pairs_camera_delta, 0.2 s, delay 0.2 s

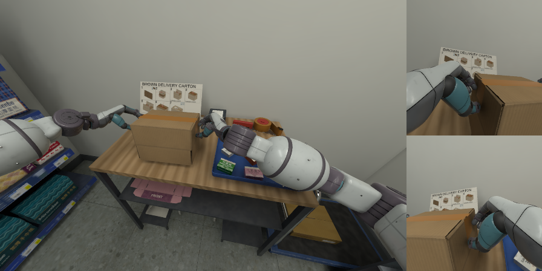R -14 -28 638, -64 28 72, 26 -80 54, 37, tips 20 29 153, 28 88 154, 6 86 154. L -316 -59 675, 74 41 53, -5 82 -56, 37, tips 18 -30 153, 28 -87 154, 6 -87 154. Base. Camera 535, 0 -79 -61

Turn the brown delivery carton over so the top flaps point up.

R: position x=-4 y=-10 z=-11 rotation rx=-17.8 ry=-1.9 rz=+2.1 grip=-1 thumb thumb_x=+3 thumb_y=+0 thumb_z=+0 index index_x=+3 index_y=-2 index_z=+0 | L: position x=+7 y=-10 z=-9 rotation rx=-17.7 ry=-1.1 rz=+2.8 grip=+1 thumb thumb_x=+5 thumb_y=+1 thumb_z=+0 index index_x=+2 index_y=+0 index_z=+1 | base forward=+0 left=+0 turn_left=+0.0
